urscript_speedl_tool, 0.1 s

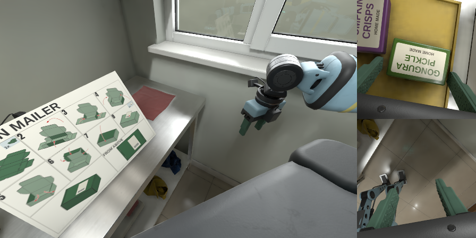R 254 368 319, -1 100 -1, 93 1 37, 60. L -497 462 301, 26 89 39, 83 0 -56, 102. Base. Head -22 45. Camera 1392, 0 71 71, 100 0 0

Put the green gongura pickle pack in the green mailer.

speedl(in_tool([0.000, 0.000, 0.000, 0.00, 0.00, 0.00]), a=5) # right
rq_move(116) # right
speedl(in_tool([-0.005, 0.002, -0.002, 0.00, 0.00, 0.00]), a=5) # left
rq_move(69) # left
set_base([0.000, 0.000, 0.00])
set_head([0.00, 0.00])
